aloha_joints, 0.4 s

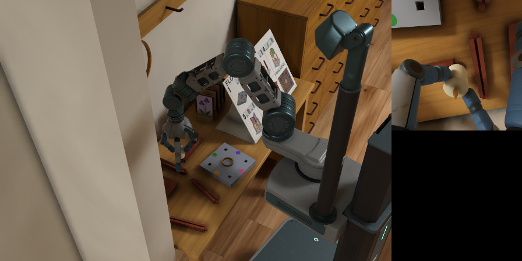R joints -5 -28 24 112 0 44 -10, 536 211 879, 1 0 -100, 74 67 1, 30, tips 0 -25 157, 108 0 151, 0 25 157, -108 0 151. Torso joints 585. Base. Camera -423 1075 2224, 51 -51 -70, -74 -67 -6
[-0.084, -0.484, 0.422, 1.950, 0.005, 0.763, -0.166, 0.19, 0.000, -0.025, 0.157, 0.108, 0.000, 0.151, 0.000, 0.025, 0.157, -0.108, 0.000, 0.151, 0.585, 0.000, 0.000, 0.000]

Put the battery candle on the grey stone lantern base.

[-0.009, -0.629, 0.107, 2.375, -0.002, 0.656, -0.243, 0.10, 0.000, -0.016, 0.153, 0.101, 0.000, 0.155, 0.000, 0.013, 0.152, -0.101, 0.000, 0.155, 0.585, 0.000, 0.000, 0.000]
